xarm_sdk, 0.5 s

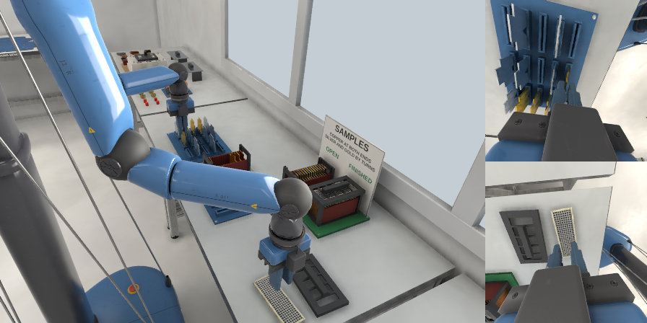R 396 -447 881, 0 0 -100, -99 -12 0, 20. L 392 312 881, 0 0 -100, -100 -1 0, 9. Base. Camera 122 -825 1478, 36 76 -54, 91 -41 2
right.set_servo_cartesian([396.0, -446.5, 881.4, -179.9, 0.0, -83.4])
right.set_gripper_position(183)
left.set_servo_cartesian([391.9, 312.4, 881.4, 179.9, -0.1, -89.4])
left.set_gripper_position(82)
base.move(0.0, 0.0, 0.0)

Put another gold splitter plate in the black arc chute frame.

right.set_servo_cartesian([395.9, -446.9, 881.7, -179.9, 0.0, -83.4])
left.set_servo_cartesian([391.8, 312.3, 895.0, 179.9, -0.1, -89.3])
left.set_gripper_position(0)
base.move(0.0, -0.1, 0.0)
